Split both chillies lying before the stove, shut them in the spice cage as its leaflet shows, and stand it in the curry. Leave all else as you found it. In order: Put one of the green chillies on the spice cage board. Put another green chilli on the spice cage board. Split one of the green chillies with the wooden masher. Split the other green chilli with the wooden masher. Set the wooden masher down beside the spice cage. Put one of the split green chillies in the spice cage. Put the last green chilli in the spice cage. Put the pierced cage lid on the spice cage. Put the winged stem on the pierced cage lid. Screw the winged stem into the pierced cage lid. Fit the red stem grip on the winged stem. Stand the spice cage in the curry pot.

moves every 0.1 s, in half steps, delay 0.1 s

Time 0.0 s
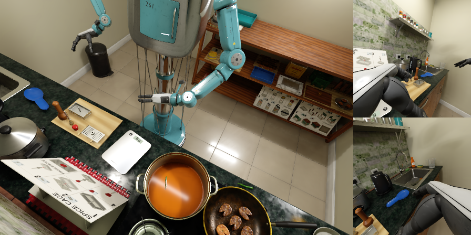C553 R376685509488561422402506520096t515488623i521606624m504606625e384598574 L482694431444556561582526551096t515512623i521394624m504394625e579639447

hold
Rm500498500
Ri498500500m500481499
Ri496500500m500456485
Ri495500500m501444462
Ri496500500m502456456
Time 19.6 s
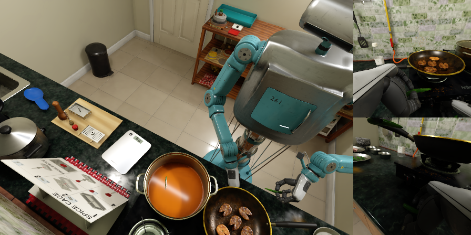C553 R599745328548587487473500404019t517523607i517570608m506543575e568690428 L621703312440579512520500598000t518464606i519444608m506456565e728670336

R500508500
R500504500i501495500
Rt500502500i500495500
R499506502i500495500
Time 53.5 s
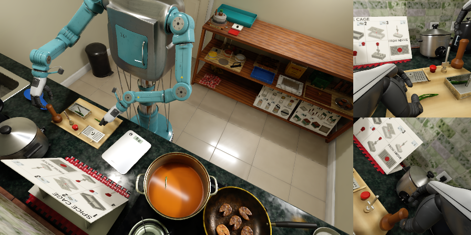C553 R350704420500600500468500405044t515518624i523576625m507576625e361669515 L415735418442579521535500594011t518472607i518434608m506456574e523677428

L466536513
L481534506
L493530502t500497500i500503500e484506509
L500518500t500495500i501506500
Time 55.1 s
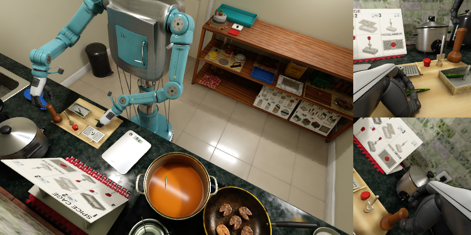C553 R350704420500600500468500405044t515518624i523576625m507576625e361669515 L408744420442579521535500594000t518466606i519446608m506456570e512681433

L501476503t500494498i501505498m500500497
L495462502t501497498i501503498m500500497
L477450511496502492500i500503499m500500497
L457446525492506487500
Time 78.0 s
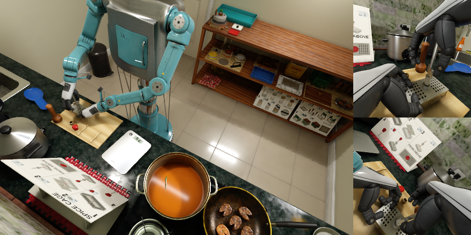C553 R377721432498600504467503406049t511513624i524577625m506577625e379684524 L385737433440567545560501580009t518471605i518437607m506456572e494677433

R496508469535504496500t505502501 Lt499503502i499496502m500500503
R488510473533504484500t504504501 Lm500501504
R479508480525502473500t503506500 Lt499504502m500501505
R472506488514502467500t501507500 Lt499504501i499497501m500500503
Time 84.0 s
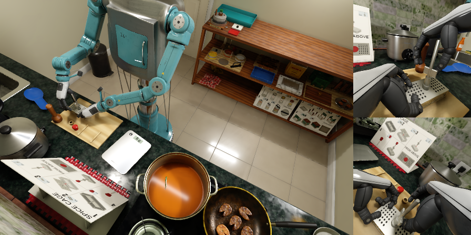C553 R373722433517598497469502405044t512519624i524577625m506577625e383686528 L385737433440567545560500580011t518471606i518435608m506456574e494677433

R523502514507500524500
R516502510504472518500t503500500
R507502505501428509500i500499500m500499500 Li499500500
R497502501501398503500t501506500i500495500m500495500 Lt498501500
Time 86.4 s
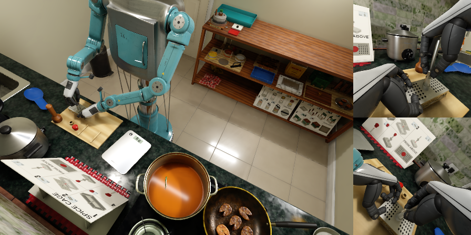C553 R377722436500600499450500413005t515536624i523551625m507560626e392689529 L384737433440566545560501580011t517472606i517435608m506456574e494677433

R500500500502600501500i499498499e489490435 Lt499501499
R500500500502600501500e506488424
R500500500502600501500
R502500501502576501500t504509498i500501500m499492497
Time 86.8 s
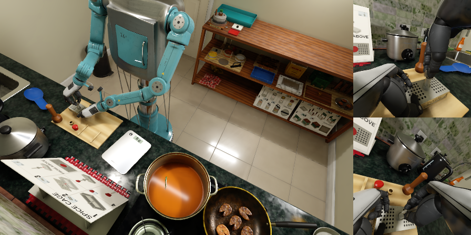C553 R376722437500600500405500468005t513535624i523550624m507560626e394688517 L384737433440567545560501580012t517473605i517435607m506456574e494677433

R502500501502536501500t507510497i500499499m499491496
Li499498502
Rt508511497i500499500
hold
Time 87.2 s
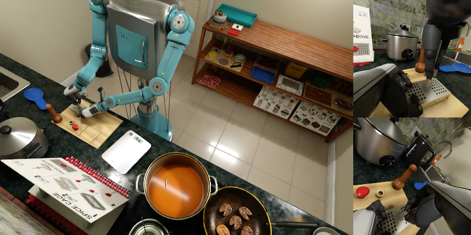C553 R377722437500600500400500501006t511534624i523549623m507561627e401687509 L384737433440567545560501580012t516473605i517435607m506456574e494677433

R498500499500476500500t504505499m499496498
R498500499500440500500t500499500m500500501e454504552 Lt500501500i499497501
R498500499500438500500i500501499m500502500
R498498499t499498500i500502499m500503500 Lt501501501
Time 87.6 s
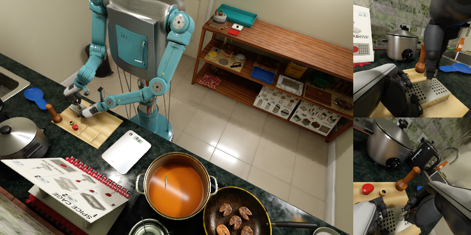C553 R377722437499600500402499481006t512534624i523549624m507560626e396688514 L385737433440566545560501580012t516473605i517435608m506456574e494677434

R501498498501492498500t499498500i500503500m500504500 Lt501500501
R501498498t499496500i500504500m500504500 Lt501499501
R500498500500470500500t501492500i501514502m500507500 Lt500499500
R498500499500428500500t503487500i500516501m500511499 Lt500499501
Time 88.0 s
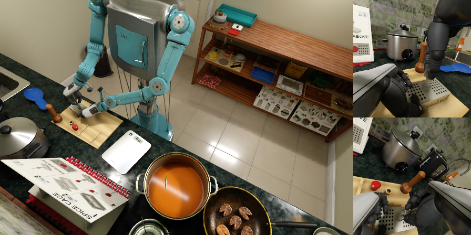C553 R377722437500600500405500467012t511531624i523552623m507564627e393688517 L385737433440566545560501580013t517473605i517434607m506456574e494677434

R499486502500420500500i501518502m500510499
R500464500498446499500t503493500i500514501e441480530 Lt500499500i499498502
R501438498499464497500 L506498496t500500501
R499418497501466498500 L509482493
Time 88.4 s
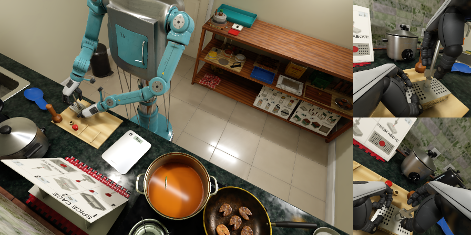C553 R377718437499600500429499429039t514519624i524571625m507575626e382685525 L385737433440567545560501580011t518472606i517434607m506456574e494677434

R504420489501464498500m499500500 L523466489501504498500
R513438475500464500500 L541458487497512497500i500501499
R520480456500468500500 L562458481495520496500
R522524438500476500500 L573458479496524494500
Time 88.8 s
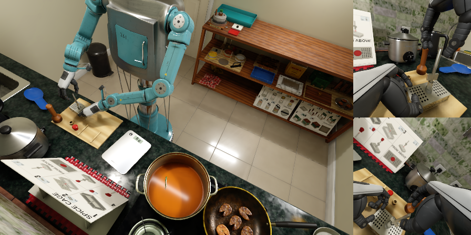C553 R377704435500600500447500415043t515518624i523575625m507575625e374680522 L388732431442567545562500579013t518472607i517432609m506456574e500674426

R513554428501484498500 L578458479496526492500i500501499e551416414
R500564428500488500500 L578456479494526492500e544406422
R493568430498492499500 L568462482496522494500e536414439
R492568432498492499500 L553472487497518497500
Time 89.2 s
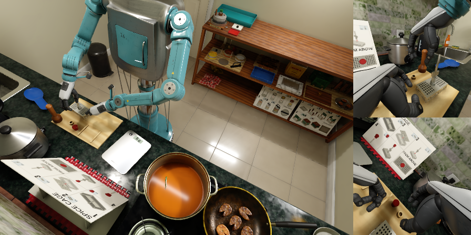C553 R380711420500600501463501407043t515518624i523575625m506575625e376679513 L405722427454573552575501566012t518472607i517434608m506456574e511659410

R493558440498494499500 L532484492499512497500
R495544454497496501500 L514492496
R497528471497496501500
L500500500
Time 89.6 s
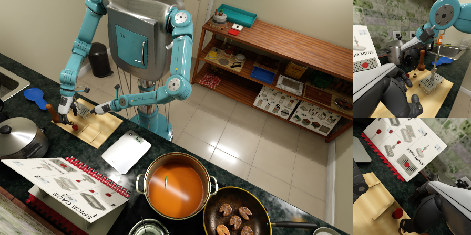C553 R379722409500600501467501406043t515518624i523575625m506575625e379678503 L413718425460574554580500559012t518472607i517434608m506456574e515649404

R499502497500500500500
hold
hold
R500512500
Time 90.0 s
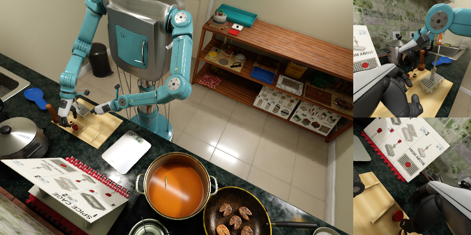C553 R379724406500600500468500405043t515518624i523575625m506575625e380678502 L413718425460574554581500559012t518472607i517434608m506456574e515649404

R500532500
R502544501
R500546500i500499500m500499500
R500540500t500505500i500495500m500495500
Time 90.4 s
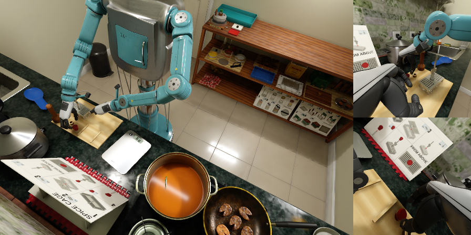C553 R379730406500600500468500405043t515518624i523575625m506575625e381678502 L413718425460574554581500559012t518472607i517434608m506456574e515649404

R500534500
R500522500i500495500m500495500
Rt500504500i500495500m500495500
Rt500503500i500495500m500495500
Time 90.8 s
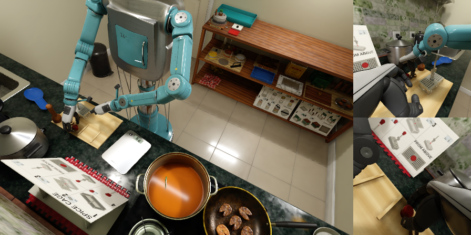C553 R379736406500600500468500405035t515522624i523571625m506571625e383679501 L413718425460574554581500559012t518472607i517434608m506456574e515649404

Rt500503500i500495500m500495500
Rt500504500i500495500m500495500
Rt500499500i500495500m500494500
Rt500503499i500498499m500498499
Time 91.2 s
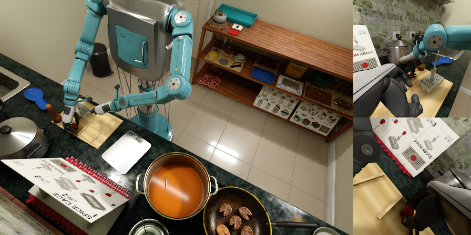C553 R379737406500600500468500405026t515524624i524565626m506565626e383679502 L413718425460574554581500559012t518472607i517434608m506456574e515649404

Rt501511497i499496498m500496497
Rt502521495i499494498m500494497
R500496500t502521495i499492498m500492497
R500482500m500491497
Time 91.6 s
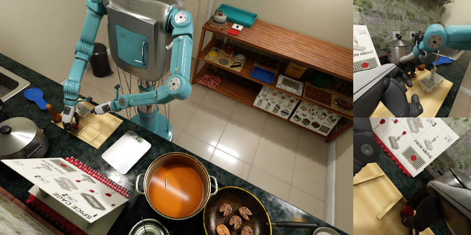C553 R379737406500600500468500405024t515526624i524564625m506564625e383679502 L413718425460574554581500559012t518472607i517434608m506456574e515649404

R499464502i498489497m500489496
R499446515
R499432534500498500500
R498424552500496500500
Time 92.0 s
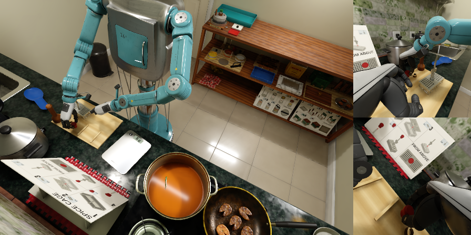C553 R379730407500600500468500405023t515527624i524563625m507564625e381679503 L413718425460574554581500559012t518472607i517434608m506456574e515649404

R497420563500494500500e456494552
R498418567501494498500
R498418567503494499500
R498418567
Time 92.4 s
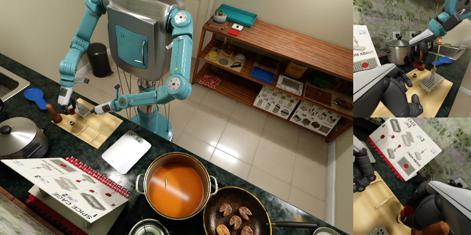C553 R378715418500600499471499404023t515526624i524563625m507564625e373678514 L413718425460574554581500559012t518472607i517434608m506456574e515649404

R498418567502496501500
R497436563501494498500
R498462554501494498500
R497482537
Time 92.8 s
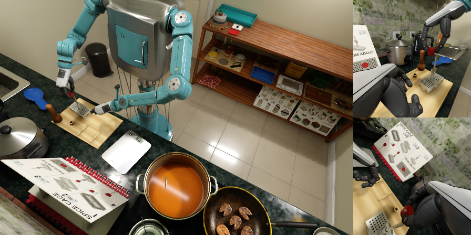C553 R378698432500600499474499403023t515526624i524563625m507564625e366675523 L413718425460574554581500559012t518472607i517434608m506456574e515649404

hold
hold
R500500500502500501500
hold
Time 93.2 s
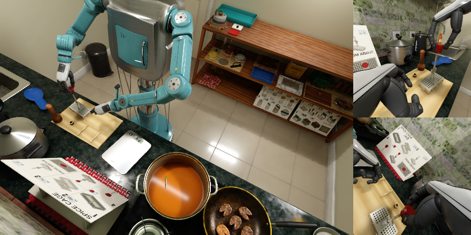C553 R377695438500600499476500403023t515526624i524563625m507564625e364674527 L413718425460574554581500559012t518472607i517434608m506456574e515649404

hold
R501504498
R501512496
R501518496
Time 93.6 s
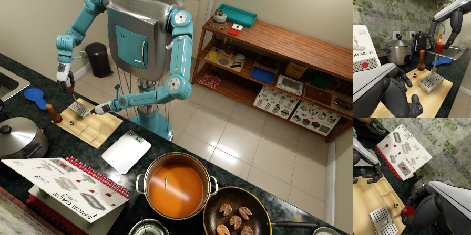C553 R377695438500600500476500403023t515526624i524563625m507564625e364674527 L413718425460574554581500559012t518472607i517434608m506456574e515649404

R501516496
R501514498
R500512500
R500510500
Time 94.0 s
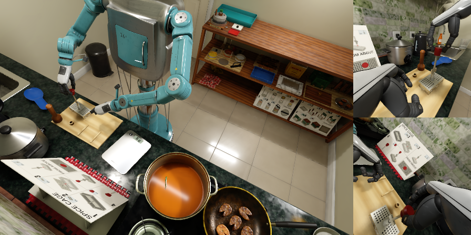C553 R377698437500600500476500403023t515526624i524563625m507564625e365675527 L413718425460574554581500559012t518472607i517434608m506456574e515649404

hold
hold
hold
R500506500t502528490i498486495m499486494
R500512500t503532488i498484494m499484493
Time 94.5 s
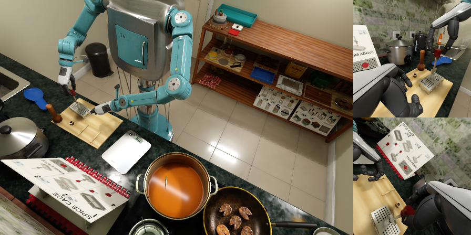C553 R377700437500600500476500403023t515526624i524563625m507564625e365675528 L413718425460574554581500559012t518472607i517434608m506456574e515649404

R500516500t503533487i498483494m499483493
R500518500
R499524502
R499528502
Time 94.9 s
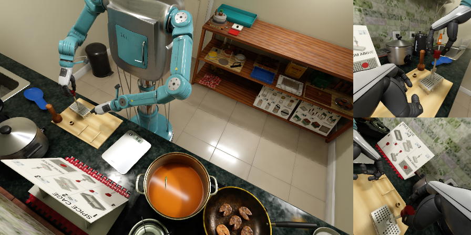C553 R377701437500600499476499403021t515527624i525562625m506563625e366676528 L413718425460574554581500559012t518472607i517434608m506456574e515649404

R499528502
R499524502
R499514502
R499500502
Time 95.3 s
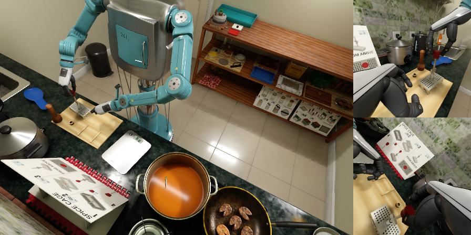C553 R377701437499600499476499403021t515527624i525562625m506563625e366676528 L414718425460574554581500559012t518472607i517434608m506456574e515649404

R500488500
R500476500
R502464501
R502464501
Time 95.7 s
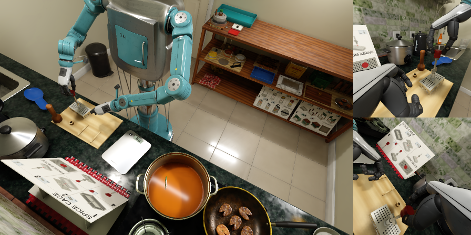C553 R377700437500600501476501403021t515527624i525562625m506564626e365675527 L413718425460574554581500559012t518472607i517434608m506456574e515649404

R500478500
R498486499
hold
hold
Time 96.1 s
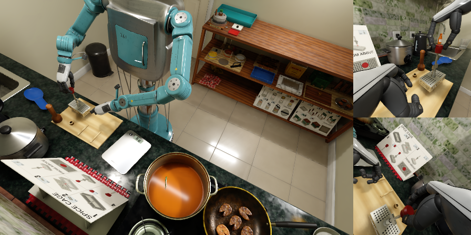C553 R377695437500600500476500403021t515527624i525562625m506564626e364674526 L413718425460574554581500559012t518472607i517434608m506456574e515649404

hold
hold
hold
hold
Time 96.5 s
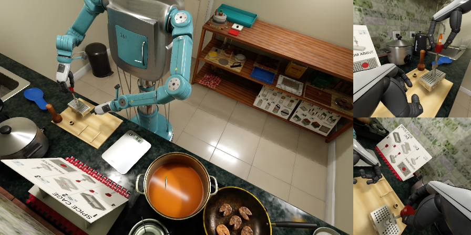C553 R377695437500600500476500403021t515527624i525562625m506564626e364674526 L413718425460574554581500559012t518472607i517434608m506456574e515649404

hold
Rt504533487m499483492
hold
R501486498 L511496498500498500500
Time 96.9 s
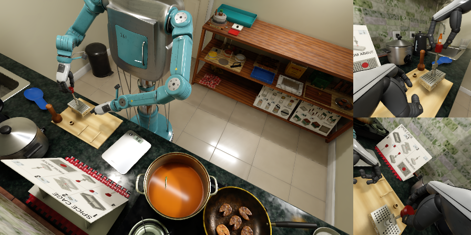C553 R377695437500600500476500403021t515527624i525562625m506564626e364674526 L413718425460574554581500559012t518472607i517434608m506456574e515649404

R501460496 L538490494500494500500
R502432494 L567486490498488499500
R503408492 L593480484498484499500
R502394488 L604476482501482498500
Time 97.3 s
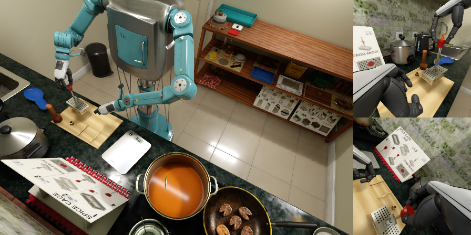C553 R377690437500600500476500403021t515527624i525562625m506564626e363673522 L418717424459574553579500562012t518472607i517434608m506456574e524650405

R500390481500502500500e479454427 L608476483501482498500
R500394470500506500500e469434425 L608476483498480499500
R499400460500510500500e462414427 L608476483498480499500
R500408447500514500500e464402428 L608476483501482498500
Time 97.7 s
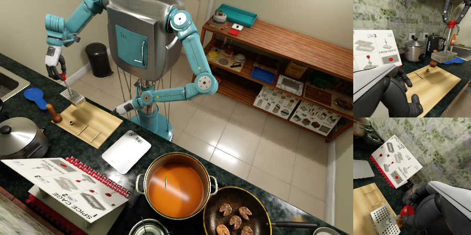C553 R377666433500600500474500403021t515527624i525562625m506564626e358663508 L443711420452575545568500573012t518472607i517434608m506456574e549647411

R498414434500516500500e473398431 L606476482501482498500
R499422423500518500500e489396430 L606476482500482500500
R501424420497522501500e502398433 L608476483498482499500
R501432426497520501500e514416441 L598480486498484499500
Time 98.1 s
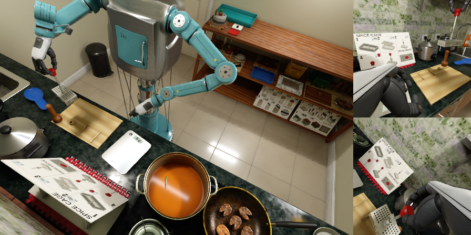C553 R377649419500600501463501407021t515527624i525562625m506564626e353642492 L465706416447576537557500582012t518472607i517434608m506456574e569637421

R499446442497516501500e521442452 L578484489500486500500
R499464461498510499500 L549490492501490498500
R498482482 L523494495
hold
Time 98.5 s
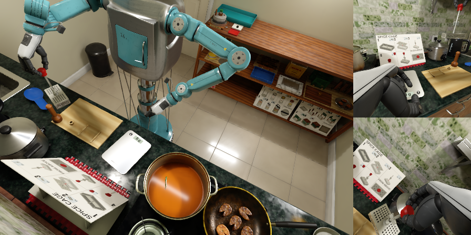C553 R377638407500600500452500412021t515527624i525562625m506564626e357628482 L482703413444577531549500587012t518472607i517434608m506456574e579626429

hold
hold
hold
B500504500
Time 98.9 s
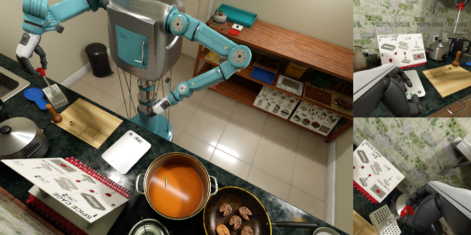C553 R377638406500600500452500412021t515527624i525562625m506564626e357628482 L482702413444577531548500588012t518472607i517434608m506456574e579625430

B500511500
B500520500
R508496496499500502500 L504502499 B500527500
B500535500
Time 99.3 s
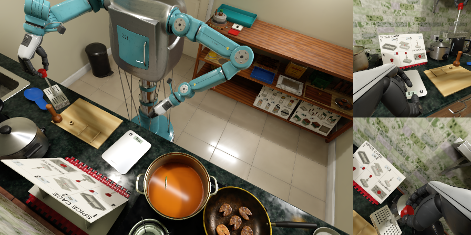C553 R379638405500600499452499412021t515527624i525562625m506564626e361628479 L485702411444577531548500588012t518472607i517434608m506456574e583625428

R503496499 B499541500
B499548499
B500553499
B500558500
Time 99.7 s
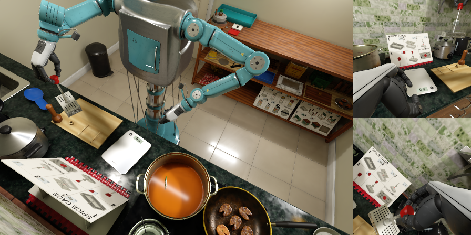C553 R396638396499600499452499412021t515527624i525562625m506564626e376628471 L501702402444577531548500588012t518472607i517434608m506456574e598625419

B499562500
B499566500
B500569500
B500570499
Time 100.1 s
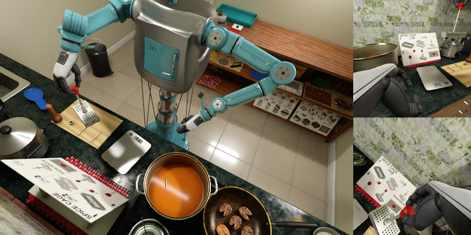C553 R419638383499600499452499412021t515527624i525562625m506564626e400628458 L525703389444577531548500587012t518472607i517434608m506456574e622625406

B499571499
B499571500
B499570500
Rm499482491 B500568500
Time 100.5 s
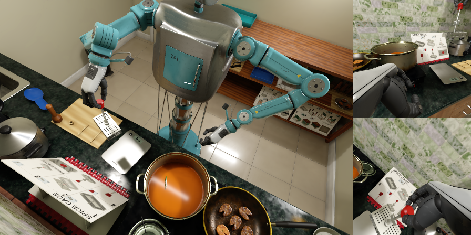C553 R446638368499600499452499412021t515527624i525562625m506564626e427628443 L552703374444577531549500587012t518472607i517434608m506456574e649625391

B500565499
B500562499
B499558500
B499552500
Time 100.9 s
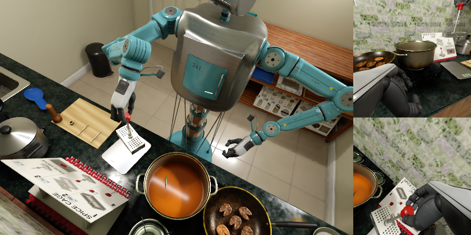C553 R471638353499600499452499412021t515527624i525562625m504563625e452628429 L577703359444577531549500587012t518472607i517434608m506456574e673625376

B499546500
B500540500
B500533500
B500526500
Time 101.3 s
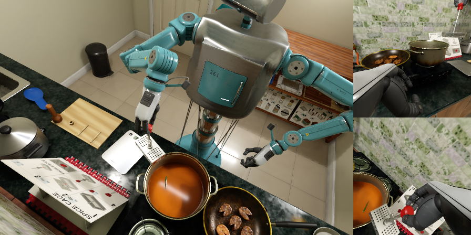C553 R490638343499600499452499412021t515527624i525562625m504563625e470628419 L595703350444577531549500587012t518472607i517434608m506456574e692625366

B500519500
B500511500
hold
hold
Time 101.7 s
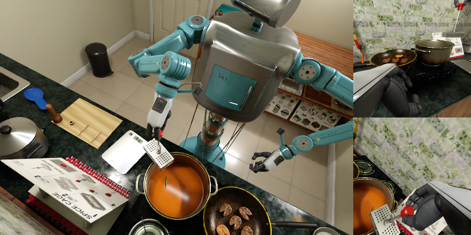C553 R497638339499600499452499412021t515527624i525562625m504563625e477628414 L602703345444577531549500587012t518472607i517434608m506456574e699625362

Rt503532487i496483493 B500500500
hold
hold
hold
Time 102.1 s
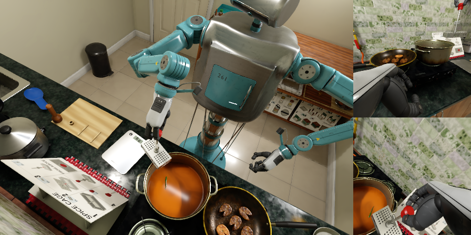C553 R497638339499600499452499412021t515527624i524562625m504563625e477628415 L602703345444577531549500587012t518472607i517434608m506456574e699625362

hold
hold
hold
hold
